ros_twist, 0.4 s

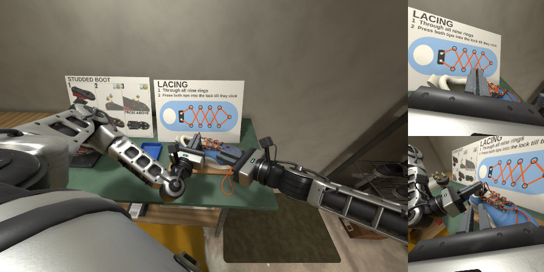R 387 121 165, 19 94 -29, 97 -22 -7, 12. L 425 239 155, 98 19 1, 19 -98 0, 3. Base. Head 28 45. Camera 111 39 531, 63 34 -70, 48 -88 0

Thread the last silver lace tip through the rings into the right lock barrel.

right_twist: {linear: {x: 0.001, y: 0.001, z: 0.001}, angular: {x: 0.00, y: 0.00, z: 0.00}}
right_gripper: {position: 0.012}
left_twist: {linear: {x: -0.001, y: 0.000, z: -0.020}, angular: {x: 0.00, y: 0.00, z: 0.00}}
left_gripper: {position: 0.000}
cmd_vel: {linear: {x: 0.000, y: 0.000}, angular: {z: 0.000}}
head: {pan: 0.00, tilt: 0.00}
